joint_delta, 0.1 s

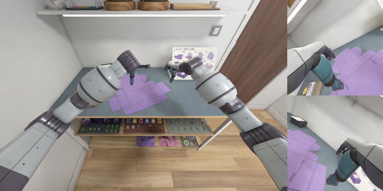R joints 68 37 -38 92 39 -54 18, 900 -197 981, 32 11 -94, 90 29 34, 64, tips 22 0 153, 22 115 155, 8 54 93. L joints 75 27 -49 107 12 -97 59, 808 96 1029, 22 8 -97, -94 -23 -24, 97, tips 22 1 153, 30 -116 156, 6 -118 155. Torso joints 481. Base. Head 0 45. Camera 197 0 1446, 71 0 -71, 0 -100 0

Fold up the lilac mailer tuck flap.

R526464483418536571428495t499504500i499496500m500500500 L470539502522467521527499t500496500i500488498m500505500 B500500500 E499500
